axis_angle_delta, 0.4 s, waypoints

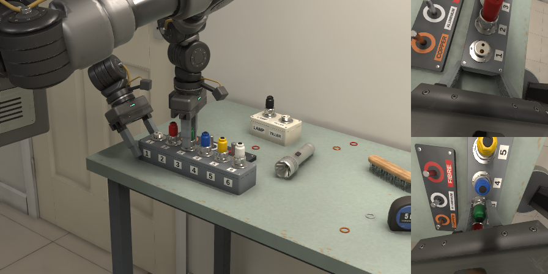R 552 -83 72, 0 0 -100, -90 -43 0, 27. L 528 41 20, 8 -61 -79, -99 -14 0, 70. Base. Camera -449 -1148 723, 64 65 -40, 71 -70 1

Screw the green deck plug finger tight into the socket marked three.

right position: 0.0 0.0 0.0; rotation: 0.02 0.00 -1.00 31.1; gripper: 0.0
left position: 0.0 0.0 0.0; rotation: 0.94 0.33 -0.11 0.2; gripper: 6.0
base: 0.0 0.0 0.0
